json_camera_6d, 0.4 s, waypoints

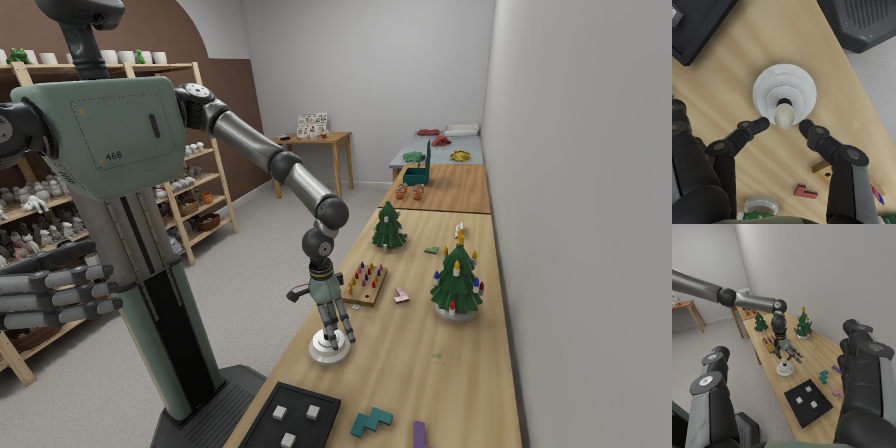R -320 55 413, 73 -25 64, 69 28 -67, 126, tips 0 -75 145, 23 74 147, 0 74 147, -23 74 147. L -22 257 843, 9 91 42, -41 -35 84, 34, tips 0 27 145, 23 -102 129, 0 -25 147, -23 -100 132. Base. Camera 688, -9 -90 -42
{"right": {"position": [-0.320, 0.055, 0.413], "rotation": [0.014, -0.927, -0.374, 0.687, 0.281, -0.670], "gripper": 0.126, "thumb": [0.000, -0.075, 0.145], "index": [0.023, 0.074, 0.147], "middle": [0.000, 0.074, 0.147], "ring": [-0.023, 0.074, 0.147]}, "left": {"position": [-0.022, 0.257, 0.843], "rotation": [-0.907, 0.245, -0.341, -0.411, -0.347, 0.843], "gripper": 0.034, "thumb": [0.000, 0.027, 0.145], "index": [0.023, -0.102, 0.129], "middle": [0.000, -0.025, 0.147], "ring": [-0.023, -0.100, 0.132]}, "base": [0.000, 0.000, 0.000]}

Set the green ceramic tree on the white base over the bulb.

{"right": {"position": [-0.321, 0.055, 0.413], "rotation": [0.015, -0.928, -0.373, 0.687, 0.281, -0.670], "gripper": 0.126, "thumb": [0.000, -0.075, 0.145], "index": [0.023, 0.074, 0.147], "middle": [0.000, 0.074, 0.147], "ring": [-0.023, 0.074, 0.147]}, "left": {"position": [-0.021, 0.254, 0.842], "rotation": [-0.258, 0.423, -0.869, -0.962, -0.029, 0.272], "gripper": 0.034, "thumb": [0.000, 0.027, 0.145], "index": [0.023, -0.102, 0.130], "middle": [0.000, -0.025, 0.147], "ring": [-0.023, -0.104, 0.128]}, "base": [0.000, 0.000, 0.000]}
